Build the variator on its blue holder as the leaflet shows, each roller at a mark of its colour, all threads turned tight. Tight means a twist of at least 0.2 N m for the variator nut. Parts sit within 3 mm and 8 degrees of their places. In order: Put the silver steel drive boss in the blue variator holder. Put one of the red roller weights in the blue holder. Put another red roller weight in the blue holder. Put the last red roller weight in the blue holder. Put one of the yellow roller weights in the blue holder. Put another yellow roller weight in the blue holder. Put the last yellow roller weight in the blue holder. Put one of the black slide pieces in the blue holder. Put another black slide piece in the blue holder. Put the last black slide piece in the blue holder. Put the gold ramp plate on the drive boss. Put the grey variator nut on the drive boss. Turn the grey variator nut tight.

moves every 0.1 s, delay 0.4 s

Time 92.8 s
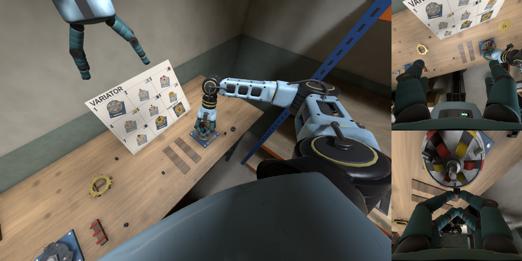C557 R509629333489593465596500471007t518489630i519512632m481506630r481494630e584567320 L453541326500600500589500545112t519566631i519434631m481434631r481566631e427502255

hold
hold
hold
hold
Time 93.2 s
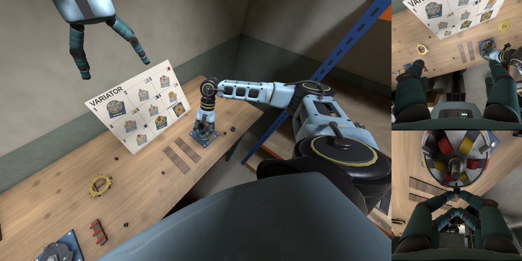C557 R508631333490593465596500473007t518489630i519512632m481506630r481494630e582568321 L453541326500600500589500545112t519566631i519434631m481434631r481566631e427502255

Rt500508497i500484493
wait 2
R499500499500499499500
R500501501500497499500
R500502501500496499500
R500503501
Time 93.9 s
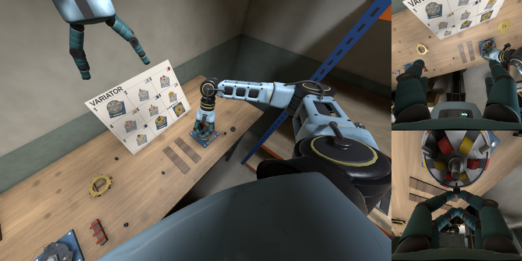C557 R508631333490593465596500473007t518489631i519512632m481506630r481494630e583568320 L453541326500600500589500545112t519566631i519434631m481434631r481566631e427502255

R500503500
R500504499
R500504499
R499505498
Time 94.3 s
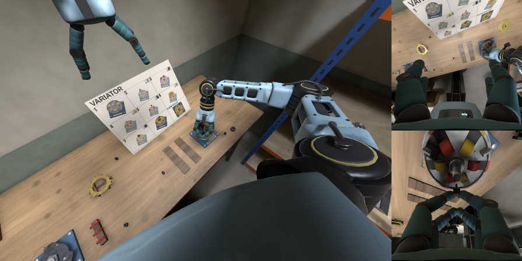C557 R508631333491593464597499476007t518489631i519511632m481506630r481494630e582568321 L453541326500600500589500545112t519566631i519434631m481434631r481566631e427502255

R499506497
R498506496
R499506496t500504499i500492497m500495498r500505498
R499505497t499500500i500501500m500499500r500500499
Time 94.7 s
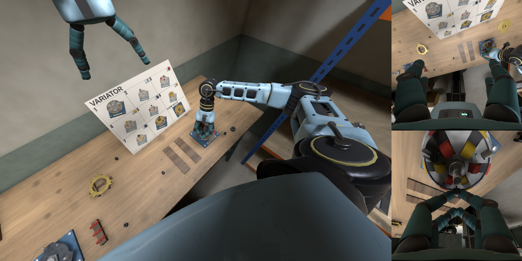C557 R508633333492593464597499477007t518489631i519511632m481506630r481494630e581568321 L453541326500600500589500545112t519566631i519434631m481434631r481566631e427502255

R500504498t500498500i500502500m500502500r500498500
Rt500496500i500504500m500504500r500496500
R500501498t501494500i500505499m500509500r500493500
Rr500492500
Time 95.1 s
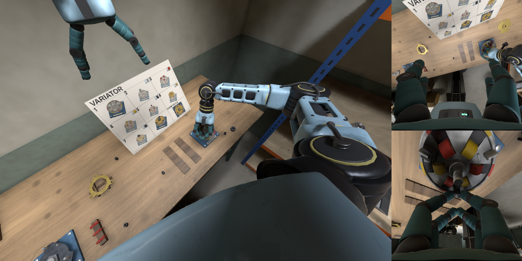C557 R508635333492593464597499477008t518488631i519512632m481506630r481494630e581569321 L453541326500600500589500545112t519566631i519434631m481434631r481566631e427502255

Rt500496500m500507500
Rt500496501r500496501
Ri500502500
R499495499i500501500
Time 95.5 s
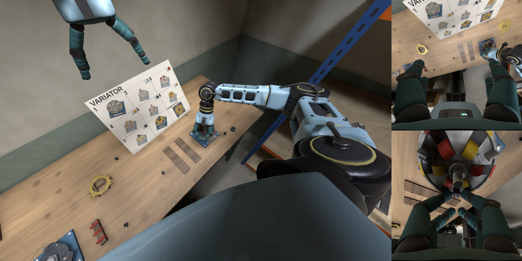C557 R508636333492593464597499477015t518484631i519516631m481511631r481489630e581569321 L453541326500600500589500545112t519566631i519434631m481434631r481566631e427502255

R499487499t500502500i500495499m500495499r500504499e501493502
R503481501500506501500t500506498i500489497m500490497r500510497
R510479504500517501500t500509497i500486495m500487496r500513495
R520484508500531500500t500506498i500491497m500492497r500509497
R528491512500545500500t500499500i500501500m500501500r500499500
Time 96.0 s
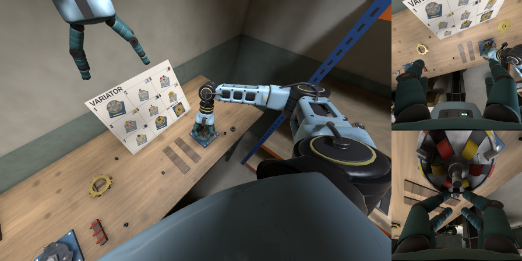C557 R508635333492593464597499476020t518482631i519518631m481516631r481483631e581569321 L453541326500600500589500545112t519566631i519434631m481434631r481566631e427502255

R534497515500554500500t500494502i500510503m500510503r500490503
R537500516500559500500t500492502i500513503m500512503r500488503
R538501517500561500500i500510503
R538502517500561500500t500497501
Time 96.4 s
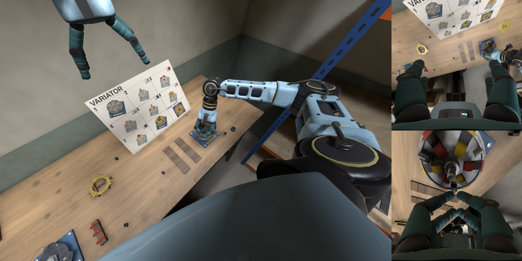C557 R511629334485593467591500458001t518489629i519506627m481507628r481493628e589564317 L453541326500600500589500545112t519566631i519434631m481434631r481566631e427501255

R537505517500561500500
R536509516500560500500i500501500
R533513515500555500500
R527517512500546500500
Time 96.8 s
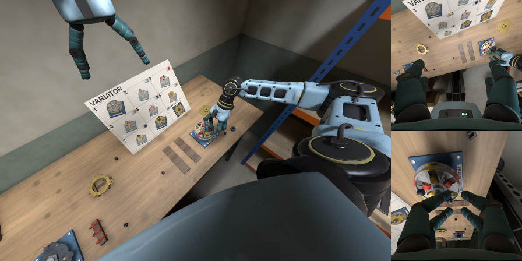C557 R522630340468593482550500413020t518481631i519518631m481517631r481482631e602558307 L452541326500600500589500545112t519566631i519434631m481434631r481566631e427502255

R519518508500533500500
R511517504
R505513501
hold
